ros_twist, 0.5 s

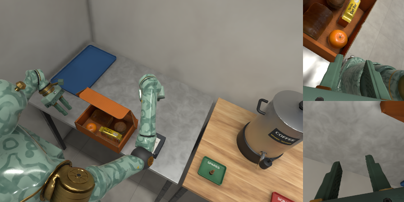R 582 -246 287, 39 2 -92, -53 82 -21, 40. L 366 113 181, -1 -69 -72, -92 -27 28, 35. Base. Camera -8 -442 1144, 55 19 -81, 46 -88 11

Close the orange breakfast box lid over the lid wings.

right_twist: {linear: {x: 0.000, y: 0.000, z: 0.000}, angular: {x: 0.00, y: 0.00, z: 0.00}}
right_gripper: {position: 0.040}
left_twist: {linear: {x: -0.005, y: -0.070, z: -0.062}, angular: {x: 0.28, y: -0.24, z: -0.34}}
left_gripper: {position: 0.035}
cmd_vel: {linear: {x: 0.000, y: 0.000}, angular: {z: 0.000}}
